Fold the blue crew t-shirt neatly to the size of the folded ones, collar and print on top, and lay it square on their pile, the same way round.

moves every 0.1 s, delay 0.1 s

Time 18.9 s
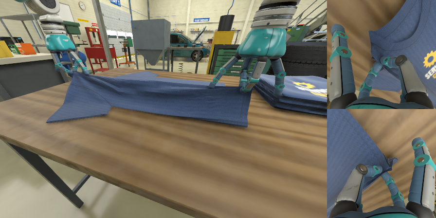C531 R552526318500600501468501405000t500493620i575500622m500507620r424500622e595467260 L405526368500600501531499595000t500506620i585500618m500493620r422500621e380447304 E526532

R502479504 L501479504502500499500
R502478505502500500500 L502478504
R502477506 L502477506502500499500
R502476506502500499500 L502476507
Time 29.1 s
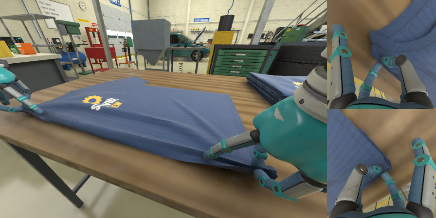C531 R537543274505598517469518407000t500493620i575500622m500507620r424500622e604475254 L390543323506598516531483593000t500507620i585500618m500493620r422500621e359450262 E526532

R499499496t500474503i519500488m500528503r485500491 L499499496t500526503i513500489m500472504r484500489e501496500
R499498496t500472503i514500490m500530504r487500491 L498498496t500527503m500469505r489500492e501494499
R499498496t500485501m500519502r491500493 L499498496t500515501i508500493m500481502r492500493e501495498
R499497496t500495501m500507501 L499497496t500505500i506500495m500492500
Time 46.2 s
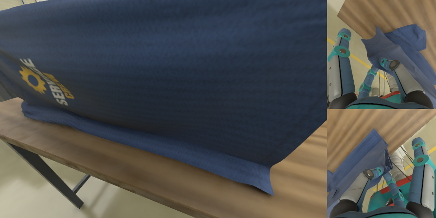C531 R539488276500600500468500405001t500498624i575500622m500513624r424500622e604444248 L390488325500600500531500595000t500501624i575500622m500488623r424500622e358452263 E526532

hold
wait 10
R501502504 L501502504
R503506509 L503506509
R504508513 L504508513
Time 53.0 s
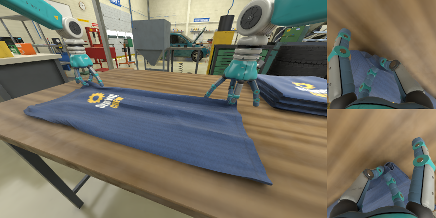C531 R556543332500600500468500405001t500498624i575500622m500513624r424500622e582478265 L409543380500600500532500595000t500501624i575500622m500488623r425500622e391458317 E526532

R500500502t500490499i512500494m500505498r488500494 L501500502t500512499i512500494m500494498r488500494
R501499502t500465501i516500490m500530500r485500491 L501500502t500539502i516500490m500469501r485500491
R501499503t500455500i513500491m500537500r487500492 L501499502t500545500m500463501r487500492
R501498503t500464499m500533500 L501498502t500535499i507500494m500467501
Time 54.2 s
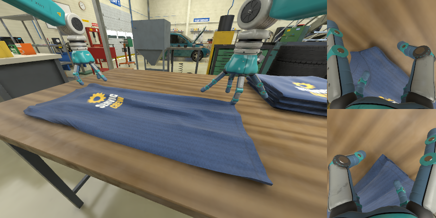C531 R557538335500600500468500405080t500453623i594500610m500547623r408500612e578476266 L410539383500600500532500595081t500547623i591500613m500453623r409500613e393458318 E526532

R498474494 L498474494
R497472493 L498472493r496500497
R498472492e510482497 L497472492i502500498
R498476493 L497476492e494488492
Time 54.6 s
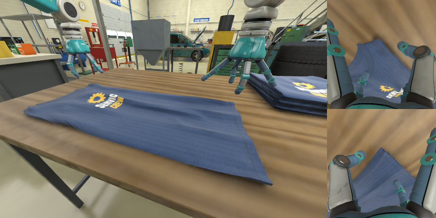C531 R556528333500600500468500405080t500453623i596500609m500547623r404500609e582470265 L409528382500600500532500595081t500547623i596500609m500453623r410500614e390453315 E526532

R499485496 L498485495r497500497
R499494498 Lr497500497
Lr497500497
Lr498500498
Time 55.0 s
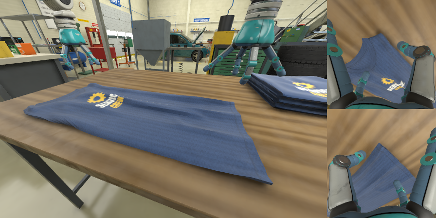C531 R556522331500600500468500405080t500453623i596500609m500547623r404500609e584466265 L409522380500600500532500595081t500547623i596500609m500453623r407500612e388449313 E526532

R500498499500501500500 L501498499
R502498498500508500500 L506498495500499500500
R504499497500515500500 L512499491500498500500r498500498
R506499497500518500500 L516499487500497500500r498500498
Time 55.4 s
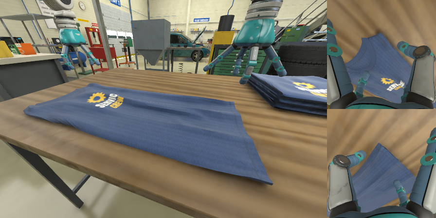C531 R556521331500600500464500407080t500453623i596500609m500547623r404500609e584466264 L410522379500600500531500595081t500547623i596500609m500453623r408500612e388449312 E526532

R506498497500519500500 L518498486500497500500r498500498
R505498497500518500500 L519498485500497500500
R506499497500518500500 L520498484500497500500
R506499497500519500500 L522498483500497500500r496500497
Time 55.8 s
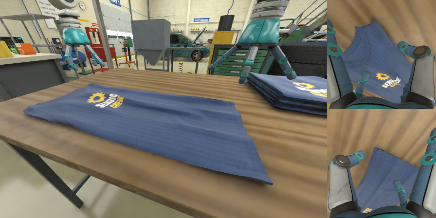C531 R559521330500600500440500420080t500453623i596500609m500547623r404500609e587466263 L417522374500600500527500596081t500547623i596500609m500453623r410500614e387448311 E526532

R505499496500519500500 L523499482500496500500
R505499496500518500500 L525499481500496500500
R506498497500518500500 L526498481500496500500r497500497
R506498497500519500500 L527498480500496500500r497500497
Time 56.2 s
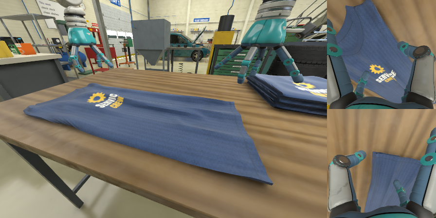C531 R561522329500600500421500439080t500453623i596500609m500547623r404500609e589466262 L427522366500600500522500598081t500547623i596500609m500453623r407500611e387446310 E526532

R505499497501519500500e507496496 L527499479499496500500r497500497
R505499497501518500500 L529499478499495500500r498500498e508494504
R506498497500518500500 L530498477500495500500e509493504
R506498497500519500500 L530499477500495500500e510494505
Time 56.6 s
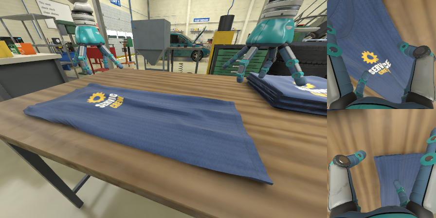C531 R564522328500600500408500460080t500453623i596500609m500547623r404500609e592465261 L438522359500600500516500599081t500547623i596500609m500453623r407500612e389445311 E526532

R506499496500518500500 L530499477500495500500r498500498
R505498497500518500500 L531498477500495500500r498500498
R505499497500518500500 L532498476500495500500r498500498
R505498497500519500500 L532499476500495500500
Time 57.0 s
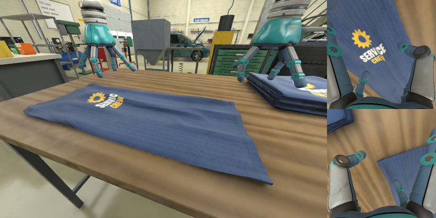C531 R566522327500600500400500490080t500453623i596500609m500547623r404500609e594465260 L453522348500600500508500600081t500547623i596500609m500453623r409500613e394443314 E526532

R506499497500519500500 L532499476500495500500
R506498497500518500500 L532499476500495500500e523493509
R506498496500518500500 L533498475500495499500
R506498496500518500500 L533498475500495500500
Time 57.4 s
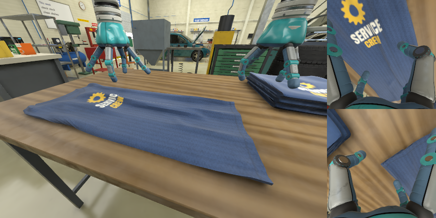C531 R569522326500600500402500518080t500453623i596500609m500547623r404500609e596465259 L467522338500600500501500600081t500547623i596500609m500453623r410500614e403441318 E526532

R505499497500518500500 L532499476500495500500
R505499497500519500500 L532499476500495500500
R506498497500519500500 L532499476500495499500
R506498497500518500500e505496497 L531498477500495500500e532495505
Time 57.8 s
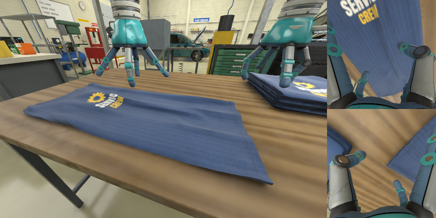C531 R571522325500600500410500544080t500453623i596500609m500547623r404500609e598465258 L481522328500600500493500600081t500547623i596500609m500453623r410500614e415439322 E526532

R505499497500518500500 L531498477500495500500e534493503
R505498497501518500500 L530498477500495500500
R505498497501519501500 L530499478500495500500
R506498497500519501500 L529499478500496500500
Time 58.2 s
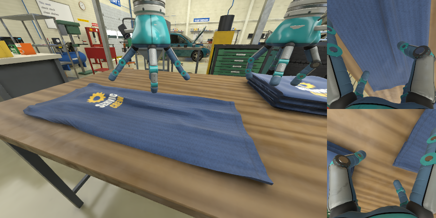C531 R574522324500600500426500567080t500453623i596500609m500547623r404500609e600464257 L494522318500600500486500599081t500547623i596500609m500453623r410500614e430436323 E526532

R506499497500518500500 L528499479500496499500
R505499497500518500500 L527499479500496499500
R505498496500519500500 L526498480500496500500
R506498496500518500500 L525498481500496500500
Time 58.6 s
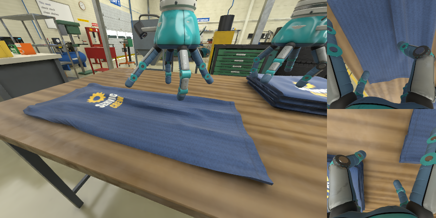C531 R577522323500600500447500585080t500453623i596500609m500547623r404500609e602464255 L507522309500600500479500598081t500547623i596500609m500453623r410500614e443436323 E526532

R505499497500517500500 L525498482500496500500
R503499498500511500500 L523499483500496500500
L521499484500497500500
L519499485500497499500
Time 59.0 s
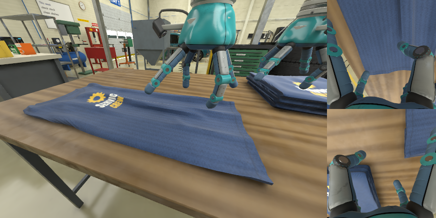C531 R579522322500600500468500595080t500453623i596500609m500547623r404500609e604464254 L517522302500600500473500596081t500547623i596500609m500453623r410500614e455436320 E526532

L518499486500497499500
L516499487500497500500
L514498488500498500500
L508498493
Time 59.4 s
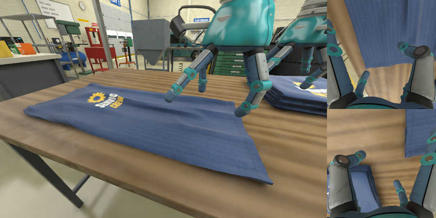C531 R579522322500600500468500595080t500453623i596500609m500547623r404500609e604464254 L525522296500600500469500595081t500547623i596500609m500453623r410500614e464437317 E526532

hold
hold
L500499499
L500499499
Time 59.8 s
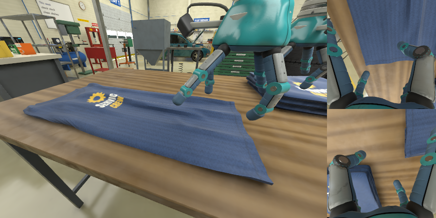C531 R579521322500600500468500595080t500453623i596500609m500547623r404500609e604464254 L528522294500600500469500595081t500547623i596500609m500453623r410500614e466437316 E526532

B500500506
B500500516
B500500529
R498498499 B500501540
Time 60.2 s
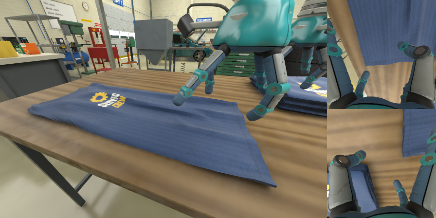C531 R579522322500600500468500595080t500453623i596500609m500547623r404500609e604464253 L528522294500600500469500595081t500547623i596500609m500453623r410500614e467437316 E526532

R498498500 L499498500500499500500 B500502549
R499499501 B500504558
L499499501 B500506565
R499499500 B500508571
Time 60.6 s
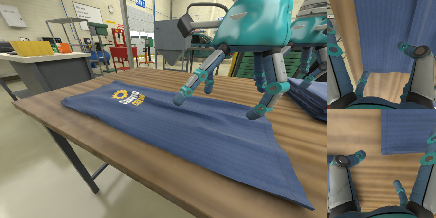C531 R578521322500600500468500595080t500453623i596500609m500547623r404500609e604464252 L528522294500600500468500595081t500547623i596500609m500453623r410500614e468437317 E526532

R499499500 B500511574
B500514575
B501517574
B501519575
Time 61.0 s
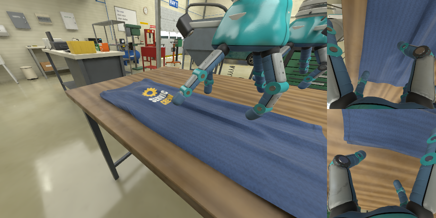C531 R578521322500600500468500595080t500453623i596500609m500547623r404500609e604464251 L527522294500600500468500595081t500547623i596500609m500453623r410500614e469437317 E526532

L499499500 B501522570
B502525568
B503527566
B504530554
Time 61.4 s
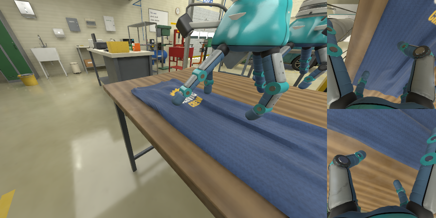C531 R578521322500600500468500595080t500453623i596500609m500547623r404500609e604464252 L527521294500600500468500595081t500547623i596500609m500453623r410500614e469437318 E526532

B505532540
L501499499 B505534527
B504536512
R501498498 B503537505
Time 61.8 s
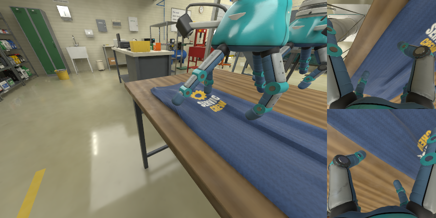C531 R578522322500600500468500595080t500453623i596500609m500547623r404500609e603464254 L527522294500600500468500595081t500547623i596500609m500453623r410500614e466437316 E526532

hold
hold
L500499500
hold
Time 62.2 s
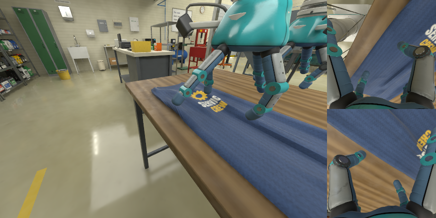C531 R578521322500600500468500595080t500453623i596500609m500547623r404500609e603464254 L527522294500600500468500595081t500547623i596500609m500453623r410500614e466437316 E526532

hold
hold
B500500500 E491501
E467503
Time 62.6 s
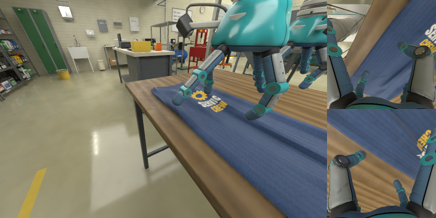C531 R578521322500600500468500595080t500453623i596500609m500547623r404500609e603464254 L527522294500600500468500595081t500547623i596500609m500453623r410500614e466437316 E526532

E437507
E414509
E411510
R501499499 E430508
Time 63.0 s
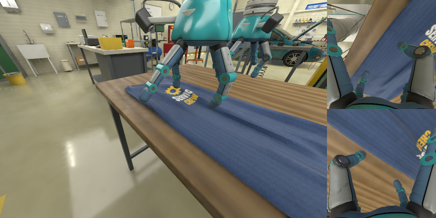C533 R552521339500600500445500583080t500453623i596500609m500547623r404500609e593463280 L509521299500600500445500583081t500547623i596500609m500453623r410500614e444436305 E511533

hold
hold
hold
R499498500
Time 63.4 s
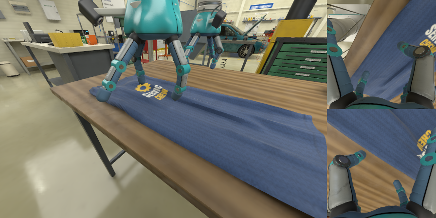C534 R530520347500600500430500572080t500453623i596500609m500547623r404500609e582463297 L496521300500600500430500571081t500547623i596500609m500453623r410500614e431436294 E500534

R499498499
hold
hold
R498505499 L499505502
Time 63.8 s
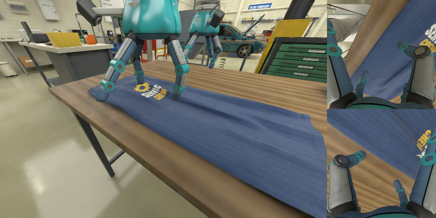C534 R529520347500600500430500571080t500453623i596500609m500547623r404500609e581463297 L495521300500600500430500571081t500547623i596500609m500453623r410500614e431436293 E500534

R496512499500501500500 L498512504500501500500
R493518499 L497518506
R492521499500501500500 L496521507500501500500
R492523499 L496523508
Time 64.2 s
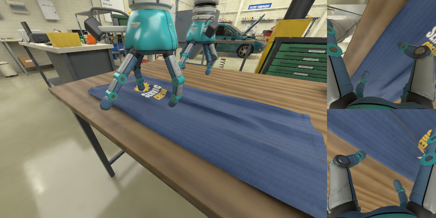C534 R527526347500600500431500572080t500453623i596500609m500547623r404500609e580466298 L494527303500600500430500572081t500547623i596500609m500453623r410500614e431439295 E500534

R492522499500501500500 L496523508500501500500
R493521499 L496521508
R493519499501501500500 L496518506501501500500
R495514499 L497514504
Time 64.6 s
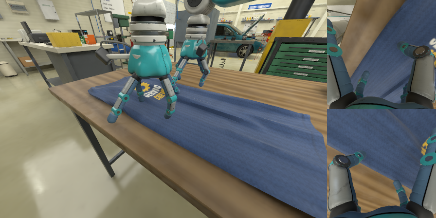C534 R524536347500600500432500573080t500453623i596500609m500547623r404500609e576472298 L493536306500600500431500573081t500547623i596500609m500453623r410500614e431446297 E500534

R496509499500501500500 L499510503500501500500
R497506499 L499506503
R498504499 L499505501
R499504499 L499504500
